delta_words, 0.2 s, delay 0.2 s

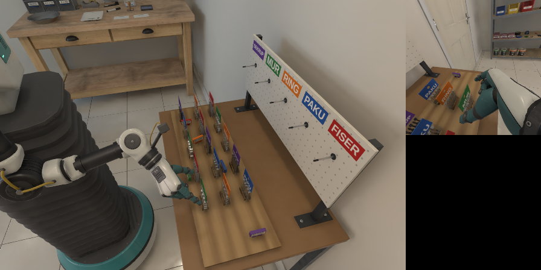R -32 584 356, 69 71 17, 24 0 -97, 65, tips 15 -7 124, 15 101 125, 6 44 74, -10 40 67, -22 39 60. Base. Camera 716, -1 71 70, 100 1 0

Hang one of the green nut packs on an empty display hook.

R right 22 down 50 away 5 close 24t500522503i500477503m500500498r500501497l501501498 B500500500
